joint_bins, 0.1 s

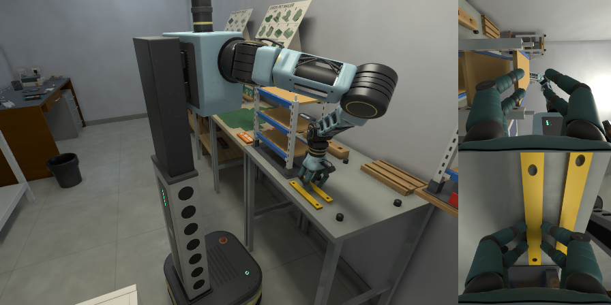R joints 77 63 -124 116 -120 53 74, 335 -269 798, 0 0 -100, -98 17 0, 18, tips 18 -18 129, 19 16 129, -19 17 129, -19 -18 130. L joints 6 59 -12 109 -35 59 -85, 443 158 1125, 17 -99 -1, -3 -2 100, 31, tips 19 23 131, 19 -23 131, -19 -23 131, -19 23 130. Torso joints 770. Base. Camera -310 -765 1350, 44 77 -47, 86 -51 -3

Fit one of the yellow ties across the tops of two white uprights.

136 135 131 137 134 137 116 9 128 128 128 128 128 128 128 128 128 128 128 128 128 128 128 128 128 128 128 69 128 128 128 128 128 128 128 128 128 128 128 128 128 128 128 128
